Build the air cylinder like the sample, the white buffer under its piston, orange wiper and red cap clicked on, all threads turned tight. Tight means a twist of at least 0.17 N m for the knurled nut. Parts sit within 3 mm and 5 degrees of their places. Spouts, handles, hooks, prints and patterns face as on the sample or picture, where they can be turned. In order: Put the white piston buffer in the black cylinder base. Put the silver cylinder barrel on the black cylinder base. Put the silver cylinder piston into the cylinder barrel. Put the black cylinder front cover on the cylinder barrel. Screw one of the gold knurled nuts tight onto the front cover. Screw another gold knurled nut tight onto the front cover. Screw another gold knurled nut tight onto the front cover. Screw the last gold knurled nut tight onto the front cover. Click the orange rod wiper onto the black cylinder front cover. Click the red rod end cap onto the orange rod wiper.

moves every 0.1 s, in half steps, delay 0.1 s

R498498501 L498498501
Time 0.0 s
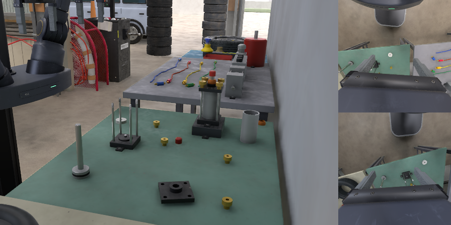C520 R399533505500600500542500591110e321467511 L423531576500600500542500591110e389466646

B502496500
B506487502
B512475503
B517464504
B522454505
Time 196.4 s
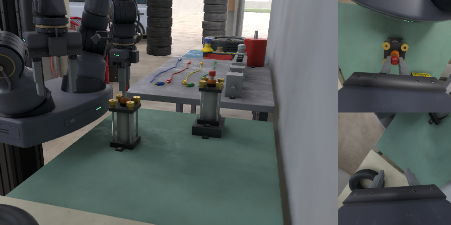C520 R436557425500600500584500554060e365469440 L463576503500600500524500597021e445464557

L498526501
L498524501
L498532501
L499534503
hold
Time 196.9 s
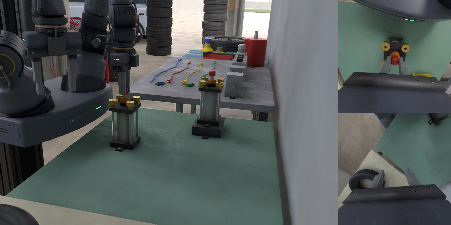C520 R436557425500600500584500554060e365469440 L463579503500600500524500597022e446464554

hold
hold
L498520501
L498512501
L498502501
L498496501
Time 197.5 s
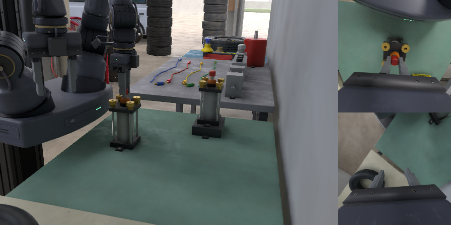C520 R436557425500600500584500554060e365469440 L463579503500600500524500597021e446464554

L498494501
hold
hold
hold
L498496501
L498500501500500500510
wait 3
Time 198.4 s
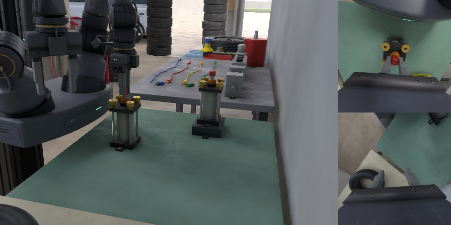C520 R436557425500600500584500554060e365469440 L463579503500600500524500597021e446464554

hold
hold
L499496503
L499474503
L500454509
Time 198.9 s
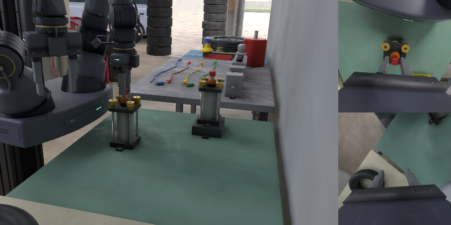C520 R436557425500600500584500554060e365469440 L463577503500600500524500597031e445464556

L514450538
L532454569500500500529
L547460595
L554466612
L559468621
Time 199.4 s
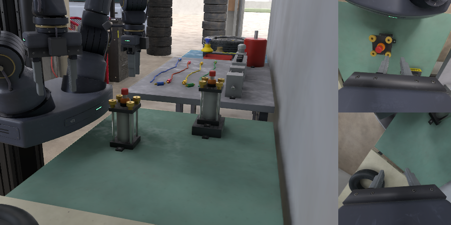C520 R436557425500600500584500554060e365469440 L471566519500600499524500597033e442464574

L558470619
L558472619
L557474617
L556476613
L549482599
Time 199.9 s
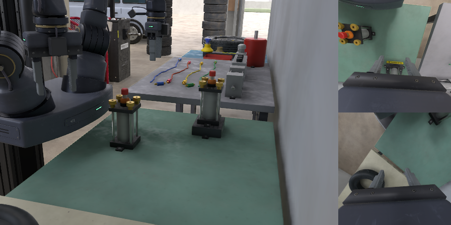C520 R436557425500600500584500554060e365469440 L488558553500600499524501597060e430468596

L537492573
L523502545
L509504520
L504500507
hold
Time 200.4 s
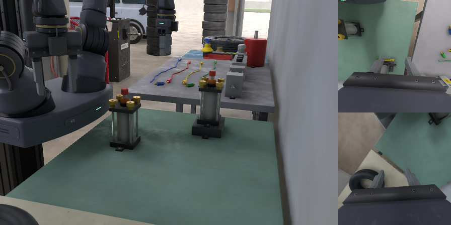C520 R436557425500600500584500554060e365469440 L494557565500600500524500597060e429469596

hold
L498500501
hold
hold
L497500499
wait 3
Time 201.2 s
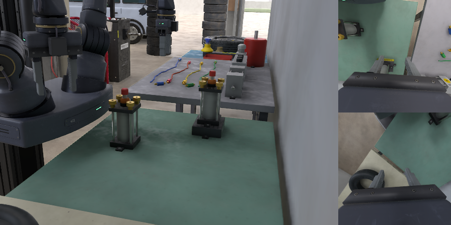C520 R436557425500600500584500554060e365469440 L494558564500600500524500597060e429469596

hold
hold
hold
hold
hold
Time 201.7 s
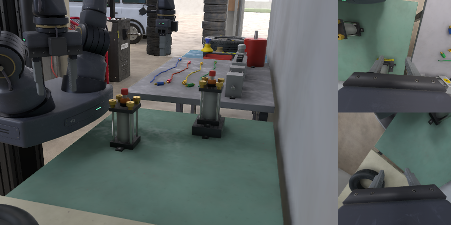C520 R436557425500600500584500554060e365469440 L494558564500600500524500597060e429469596

hold
hold
hold
hold
hold
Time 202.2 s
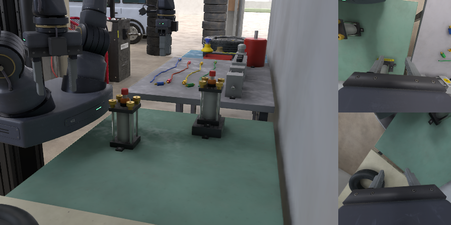C520 R436557425500600500584500554060e365469440 L494558564500600500524500597060e429469596

done
